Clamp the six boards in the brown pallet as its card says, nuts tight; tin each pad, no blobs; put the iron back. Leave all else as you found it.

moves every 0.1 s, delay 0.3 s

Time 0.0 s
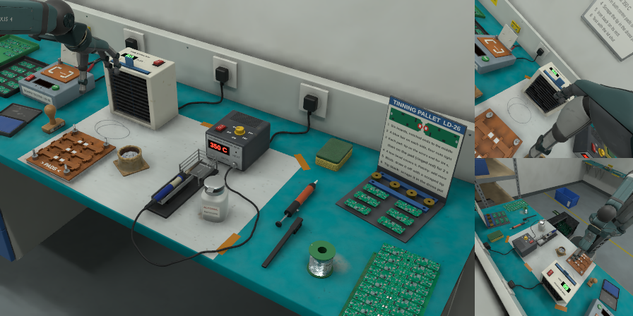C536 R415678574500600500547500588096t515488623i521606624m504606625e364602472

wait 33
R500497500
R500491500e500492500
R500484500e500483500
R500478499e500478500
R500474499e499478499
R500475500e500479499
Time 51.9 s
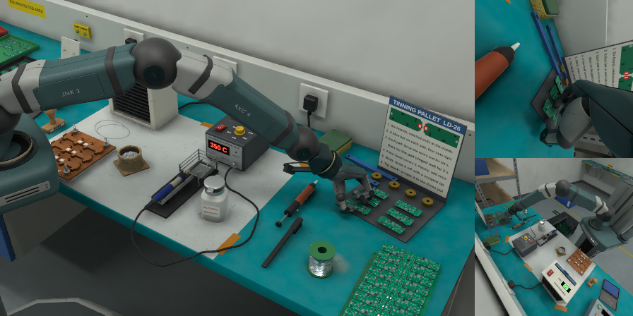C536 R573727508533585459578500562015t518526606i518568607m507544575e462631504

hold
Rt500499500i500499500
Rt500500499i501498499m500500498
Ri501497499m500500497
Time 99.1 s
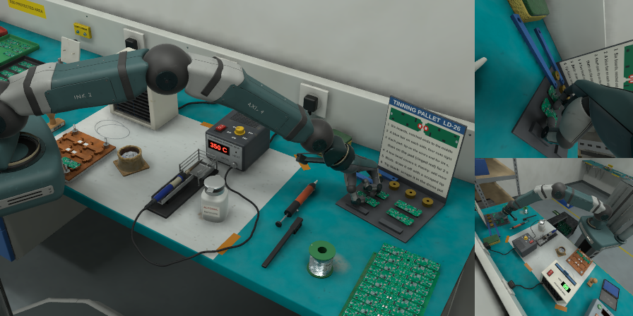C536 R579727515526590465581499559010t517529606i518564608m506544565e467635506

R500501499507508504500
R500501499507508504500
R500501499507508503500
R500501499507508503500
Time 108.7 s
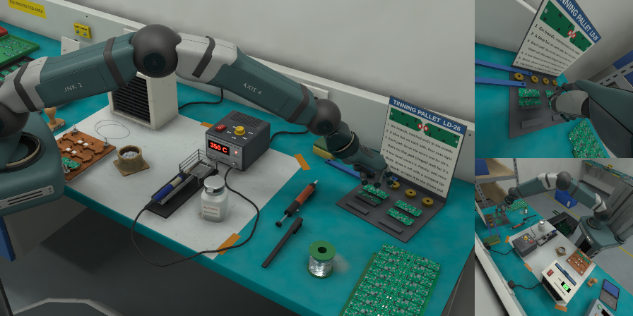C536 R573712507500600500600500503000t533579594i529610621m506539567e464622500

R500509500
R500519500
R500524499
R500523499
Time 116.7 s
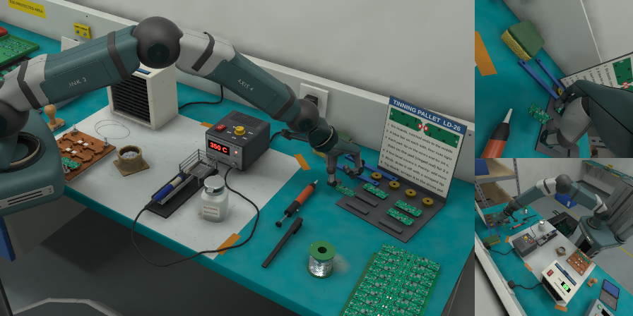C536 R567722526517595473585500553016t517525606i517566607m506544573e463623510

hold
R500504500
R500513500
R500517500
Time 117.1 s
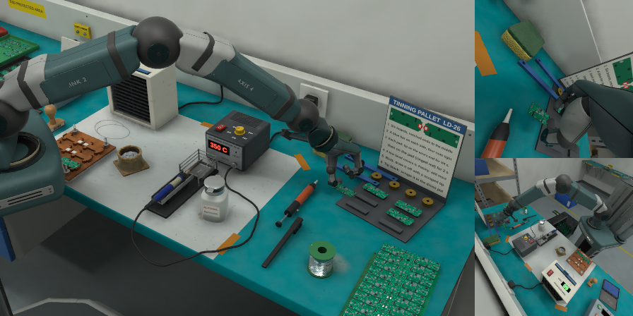C536 R567722526517595473585500553013t517527606i518567607m506543574e463623510

R500516500500499499500
R500511500
R500509500500500500500
R500505500
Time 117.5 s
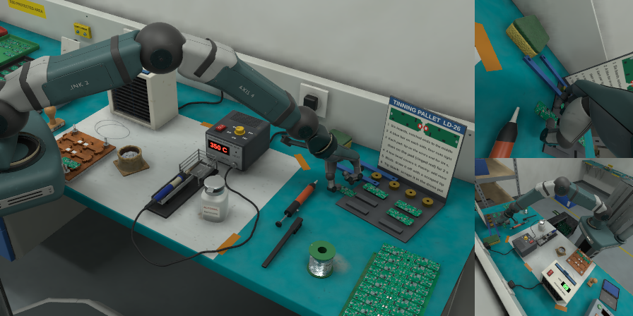C536 R568728526517595473584500553014t518527606i518567607m506544574e465627510

hold
Rt500505500i500496501
hold
hold
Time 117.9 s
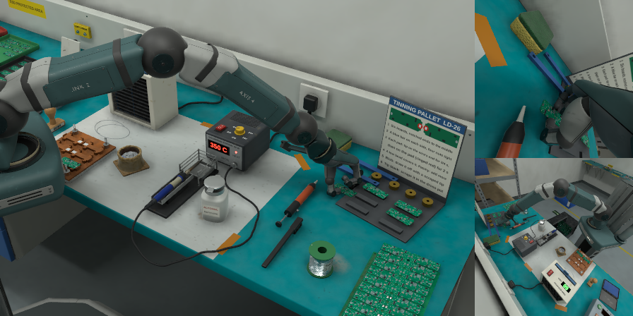C536 R568730526518595473585500553014t518527606i518567607m506544574e465628510

Rt500498500i500499500
Rt500500499i500498499m500500499
Rt500501499i500497499m500500497
Rt500503499
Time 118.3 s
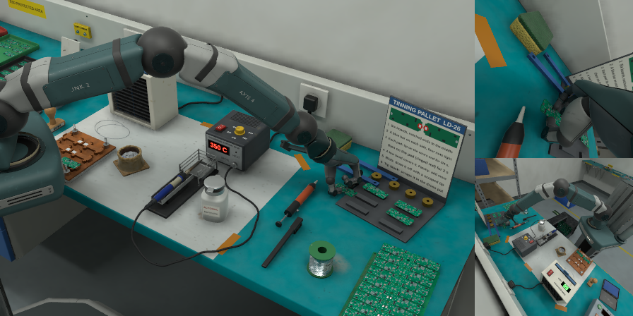C536 R568730526518595473585499553010t517529606i517565608m506543574e465628510

Ri500497499m500500497
Rm500500497
Ri501496499m500500497
Rm500500497
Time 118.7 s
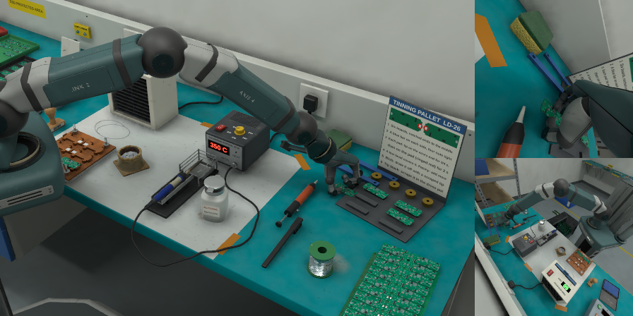C536 R568730526518595473585500553010t517529606i518565607m506544571e465628510

Rm500500497
hold
R499500499
R499492499
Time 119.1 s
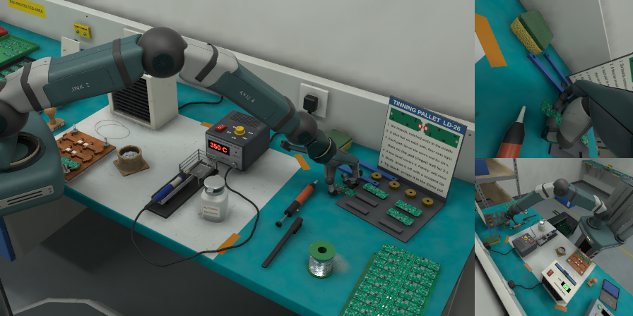C536 R568730526518595473584500553010t517530606i518565607m506544567e465628510

R500482500i500497499m500501499
R500472500t501501500i500498500
R500464500i500499500m500500501
R500454500
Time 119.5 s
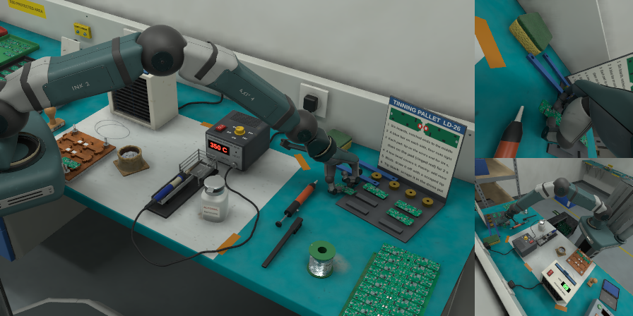C536 R568726526517595473584500553009t517530606i518564607m506544566e464625510

R500448500
R500445500t500501499m500500501
R496447501
R486452505501500501500
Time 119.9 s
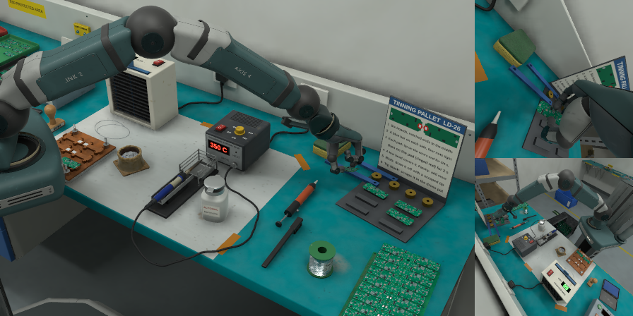C536 R568707526518595473584500554009t518530606i518564607m506544567e459614509

R474463511502500501500
R462481517503500501500
R454498521504500502500
R451505522504500503500
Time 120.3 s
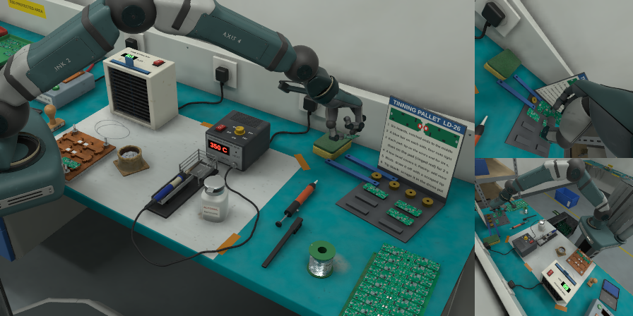C536 R561687528517595474584499554009t518530606i518564608m506544568e450600509

R451507522504500502500
R451507522504499502500t500501499i500498499
R451507523504499503500t500502499m500500499
R451507523504499503500i500497499m500500498
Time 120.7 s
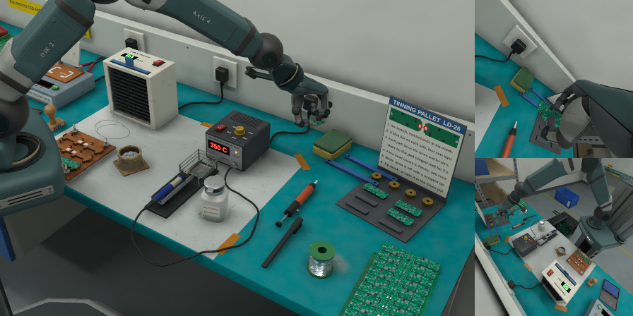C536 R541687538515597480584498553009t518530606i518564608m506544568e438588511

R451508523504498503500t500503499i501496499
R451507523503498503500
R451507523503497503500
R450507523503497503500
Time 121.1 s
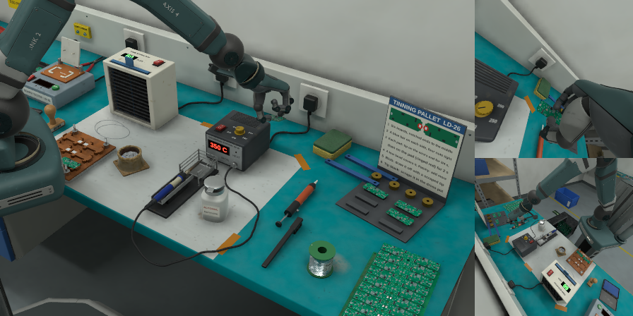C536 R519691547513598486583497555009t518530606i518564608m506544566e428581513

R451507524504497503500
R451507524504496503500
R450507524503495503500
R450507524503495504500
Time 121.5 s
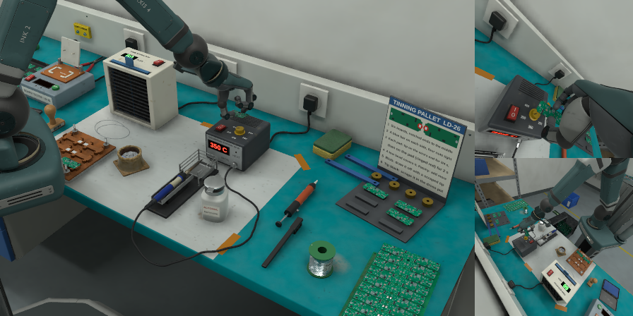C536 R497694557510599491581497559009t518530606i518564608m506544566e418576514

R451507524503495504500
R452507524503494503500
R456506521502494503500
R465504517502495503500
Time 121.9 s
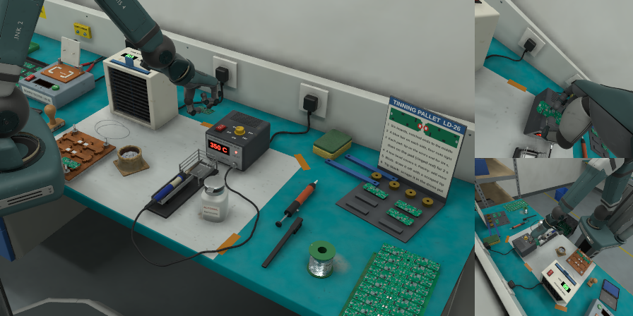C536 R476697566506600496576498565009t518530606i518564608m506544566e411574516

R477503512501497502500
R489501507
hold
Rt500502500i500498499
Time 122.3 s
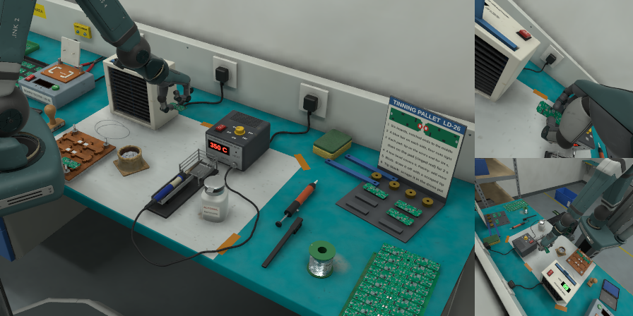C536 R461699573502600499572499570009t518530606i518564608m506544566e406573517

R499500501500500500500m500500501
Rm500500502
Rt500502499
B498500501
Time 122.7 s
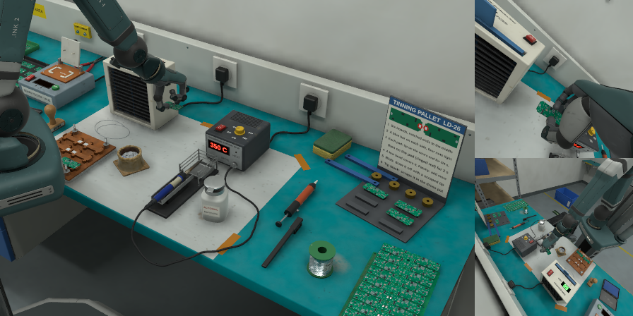C536 R460699573502600499571499570009t518530607i518564608m506544566e406573518

B489500503
B476500507
B463500511
B453499515
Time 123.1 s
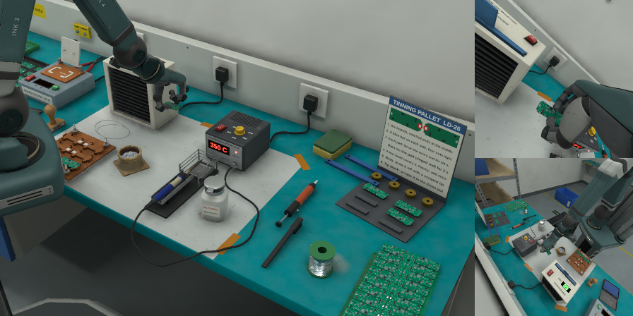C536 R459699573502600499571499570009t518530607i518564608m506544568e404573517

B445499517
B440499517
B437499518
B439499519
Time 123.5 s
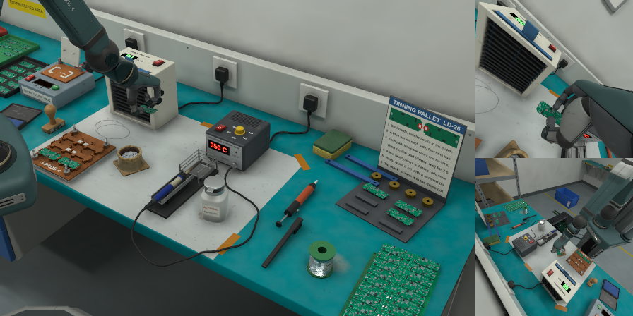C536 R438699567502600499568499573009t518530607i518564608m506544568e386573509

B443499517
B450499515
B459499512
B471500508
